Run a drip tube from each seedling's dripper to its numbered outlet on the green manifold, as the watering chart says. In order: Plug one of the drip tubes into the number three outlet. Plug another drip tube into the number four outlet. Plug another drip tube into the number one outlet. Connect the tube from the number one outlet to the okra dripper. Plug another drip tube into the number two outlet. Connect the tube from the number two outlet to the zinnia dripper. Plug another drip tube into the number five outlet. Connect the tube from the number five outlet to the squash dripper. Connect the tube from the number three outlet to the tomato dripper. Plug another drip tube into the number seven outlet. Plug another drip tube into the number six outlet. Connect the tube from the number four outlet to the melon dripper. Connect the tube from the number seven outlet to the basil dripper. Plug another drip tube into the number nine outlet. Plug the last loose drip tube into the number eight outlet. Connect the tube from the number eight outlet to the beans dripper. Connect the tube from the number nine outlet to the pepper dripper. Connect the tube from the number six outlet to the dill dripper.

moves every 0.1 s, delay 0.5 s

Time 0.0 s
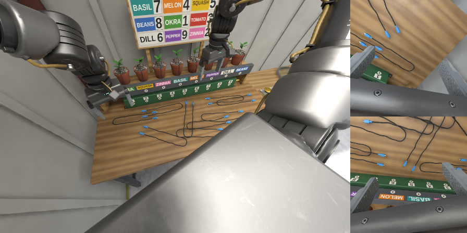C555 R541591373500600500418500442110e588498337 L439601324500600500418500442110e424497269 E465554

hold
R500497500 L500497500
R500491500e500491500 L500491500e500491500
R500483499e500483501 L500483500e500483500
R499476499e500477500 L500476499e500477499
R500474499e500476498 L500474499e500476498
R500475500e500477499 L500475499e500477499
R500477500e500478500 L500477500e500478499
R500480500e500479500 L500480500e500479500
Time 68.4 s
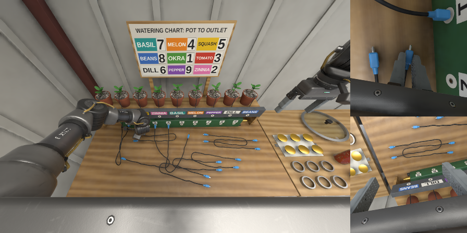C553 R616592323500600500400500500110e634499268 L428696357458585531526479594012e418592319 E500552

L506483500494519495500
L507493500493527496500
L508498501493533498500
L509500500494536501500
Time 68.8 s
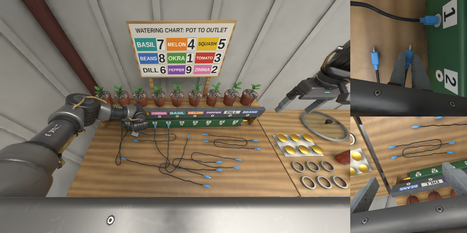C553 R616592323500600500400500500110e634499267 L428687356463588530526479594012e411585320 E500552

L509500500495537503500
L508500500497536505500e493496498
L508500501500536506500e494497498
L508500501503534507500e491501496
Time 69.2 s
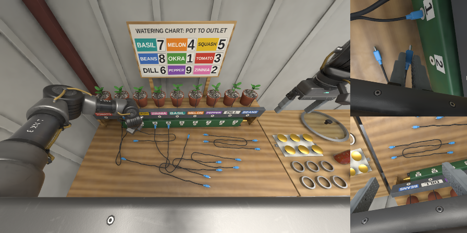C553 R616592323500600500400500500110e634499268 L431680357477592531549484585012e401576319 E500552

L506499502505529506500e488505493
L505500502507522504500e489506493
L503504504508513502500e492508494
L501509506508506502500e494516493
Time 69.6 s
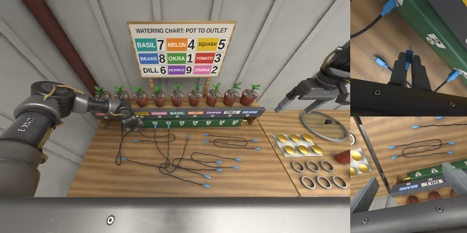C553 R616592323500600500400500500110e634499268 L434680357490594532587492549012e397572318 E500552

L500513508507502501500e495520492
L500515509506501500500e499518494
L500513508505500500500
L500509505503500500500
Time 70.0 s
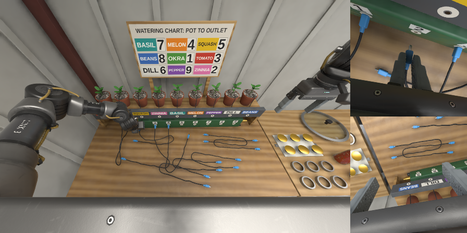C553 R616592324500600500400500500110e634499268 L437680358498591541600499508012e393574316 E500552

L500505502
L500501500501500500500
hold
hold
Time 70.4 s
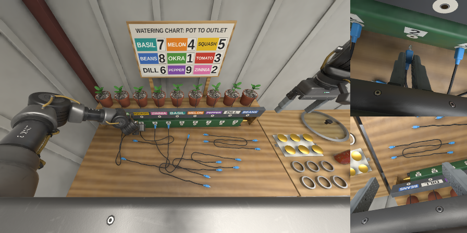C553 R616592323500600500400500500110e634499268 L438684360499587549600500502012e392581314 E500552

L500500502
L500500505
L501500508
L500500511
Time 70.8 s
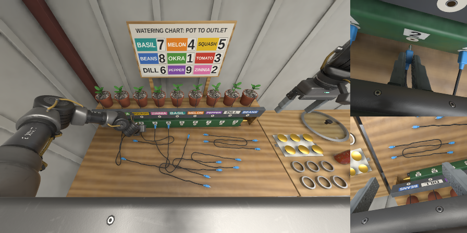C553 R616592323500600500400500500110e634499268 L438687362499585553600500502012e393583313 E500552

L500500512
L500499513
L499499518
L499500520
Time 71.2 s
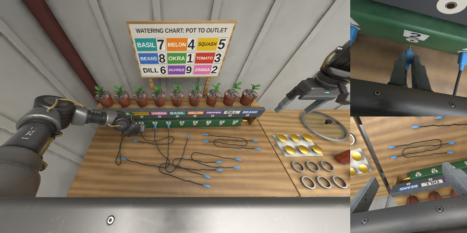C553 R616592323500600500400500500110e634499268 L438687363499585553600500502012e393583313 E500552

L499500519
L499500519
L499500519
R500502505 L500500519
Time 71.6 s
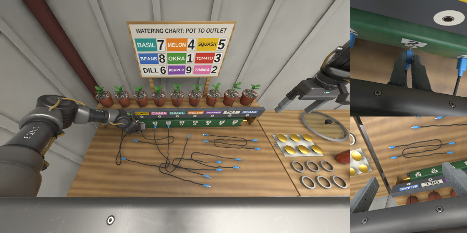C553 R616592324500600500400500500110e634499269 L438687367499586552600500502012e394583315 E500552

hold
hold
L500500514
L500500508
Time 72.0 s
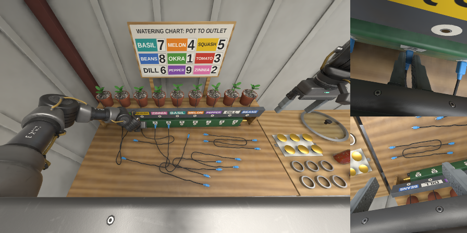C553 R616592324500600501400500500110e634499270 L438687369499587549600500501012e396583317 E500552

L500500503
L500500498
R500500501 L501500498
L501500498
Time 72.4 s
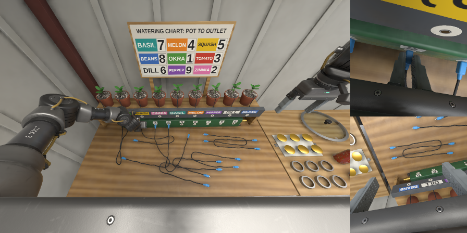C553 R616592324500600500400500500110e634499269 L438687369499587549600501502012e396583317 E500552

L500500498
R500500500
L500500500
hold
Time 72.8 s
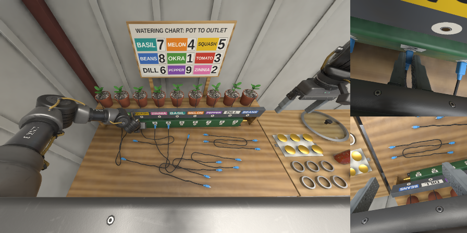C553 R616592323500600500400500500110e634499267 L438687367499585552600500502012e394583314 E500552

hold
hold
L500500499500500500515
hold
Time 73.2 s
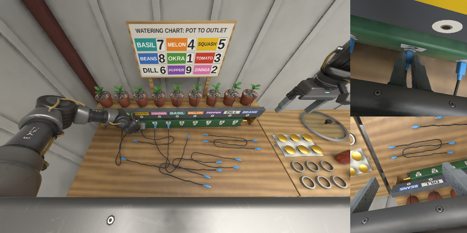C553 R616592323500600500400500500110e634499268 L437687367499585553600500502012e394583314 E500552

hold
hold
R500500499 L500499500
L500495495499500500500
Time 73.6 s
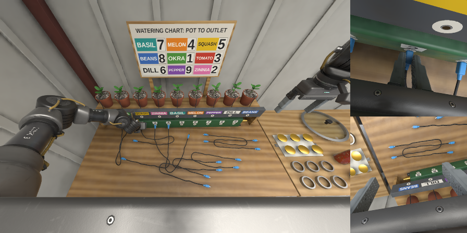C553 R616592324500600500400500500110e634499268 L438687367499585553600500502012e394583314 E500552

L500490488498500500500
L500485481496499500500
L499481476493496500500
L498483476491488499500
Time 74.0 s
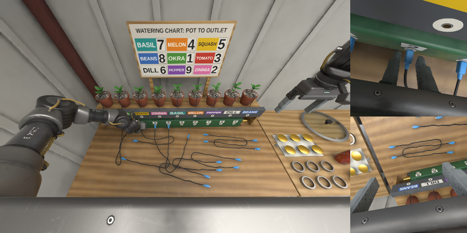C553 R616592324500600500400500500110e634499268 L438687367499585553600500502027e394583314 E500552

L494488479489480498500
L492495482488471497500e514497508
L491500485488464496500
L491502486489460495500
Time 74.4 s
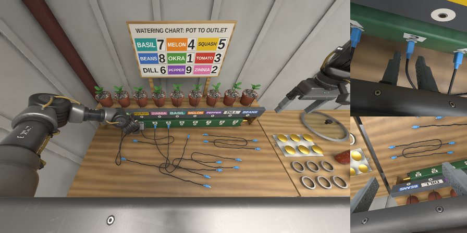C553 R616592323500600500400500500110e634499268 L438682361498587549600500504027e391581313 E500552

L490502486491459495500
L491502486494459496500
L491502487497460498500e504506500
L492502488499464500500e507498504
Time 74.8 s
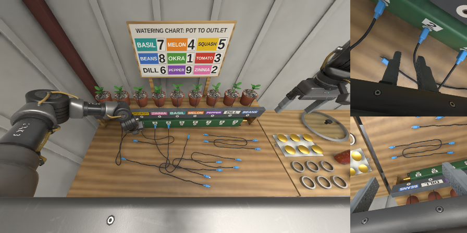C553 R616592323500600500400500500110e634499268 L435678353488594533593499536027e393577315 E500552

L493501491501469502500e511489508
L494504494502478504500e514493508
L496509497502487506500
L497515498501494507500
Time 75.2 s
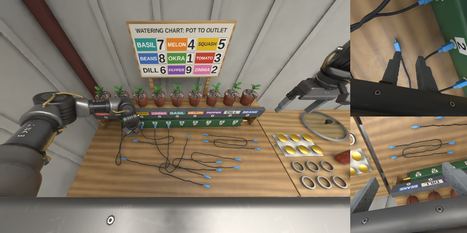C553 R616592323500600500400500500110e634499268 L431679347482598512556500583027e396580316 E500552

L498518499501498508500
L498517500501500506500
L499514500501500504500
L499508500
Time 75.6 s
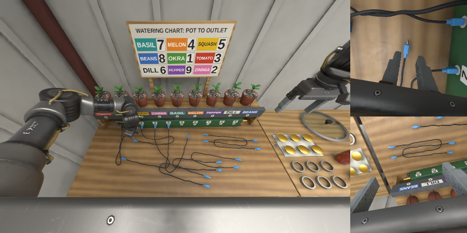C553 R616592323500600500400500500110e634499268 L428680343475597505519500598027e400578318 E500552

hold
hold
L500504500
L500510501
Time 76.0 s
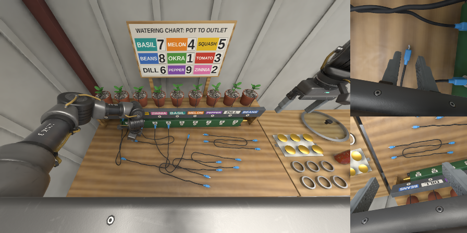C553 R616592323500600500400500500110e634499267 L427687343466594506516500599027e408584319 E500552

L501515501
L501517501
L500515500
L500512500500501500473
L500506500
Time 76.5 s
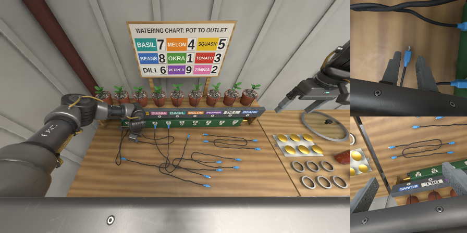C553 R616592323500600500400500500110e634499268 L427689343464593506516500599027e410586319 E500552

hold
hold
L500499500
L500493500500500499500
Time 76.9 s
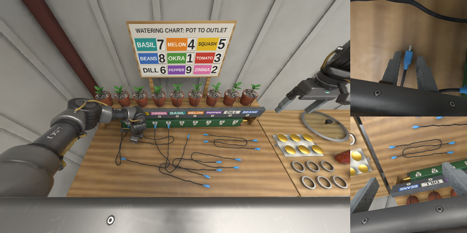C553 R616592323500600500400500500110e634499268 L427696343464593506516500599027e412591318 E500552

L500484499500500498500
L501473499499500496500
L503466500498501495500e481473504
L508462502498506494500e482470504
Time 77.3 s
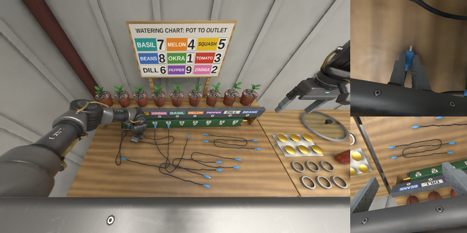C553 R616592323500600500400500500110e634499268 L427698343464593506517500599012e413592318 E500552

L516462505498513493500e485472503
L526468508497522493500e494476504
L535476511497530493500e504481506
L541480512497535494500e512482508
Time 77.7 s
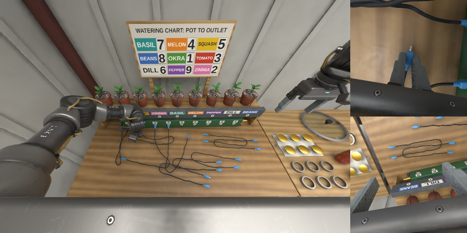C553 R616592323500600500400500500110e634499268 L428689343468595506517500599012e408587318 E500552

L543480513497537496500
L543480514498538498500
L544480514500539499500
L542481513502538500500
